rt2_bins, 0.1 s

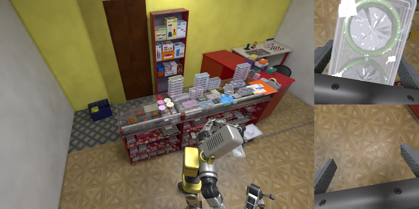R 430 -191 1084, 50 0 -87, 0 -100 0, 110. L 370 243 1068, 2 -34 -94, -100 -7 0, 100. Base. Camera -200 -610 2359, -14 72 -68, 99 14 -5

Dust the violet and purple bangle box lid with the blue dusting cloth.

0 128 128 128 128 128 128 0 128 128 128 128 128 128 39 147 128 129
